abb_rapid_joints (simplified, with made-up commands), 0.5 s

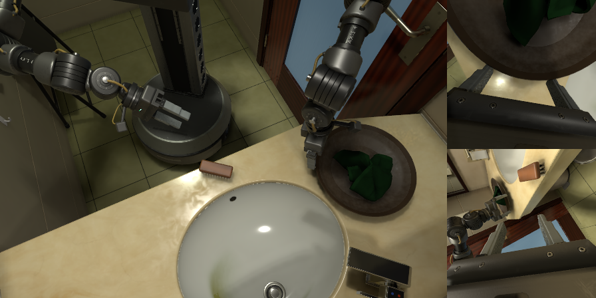R joints 70 2 -84 94 -33 -12 -16, 451 237 931, 2 87 -48, -1 -48 -88, 60. L joints 110 76 -129 97 -72 -10 9, 408 627 836, 4 22 -98, 98 -19 0, 100. Torso joints 691. Camera 826 455 1656, -40 -11 -91, -23 97 -1
T_ROB_R: MoveAbsJ [70.3,2.5,-84.2,93.9,-33.1,-11.7,-15.9], v10, fine, tool0;
T_ROB_R: g_MoveTo 60.4;
T_ROB_L: MoveAbsJ [109.5,75.8,-129.1,97.3,-71.6,-10.4,9.2], v10, fine, tool0;
T_ROB_L: g_MoveTo 100.3;
Set_torso [691.1];

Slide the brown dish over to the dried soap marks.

T_ROB_L: MoveAbsJ [106.1,76.8,-124.3,95.3,-72.7,-11.0,6.7], v40, fine, tool0;
T_ROB_L: g_MoveTo 100.2;
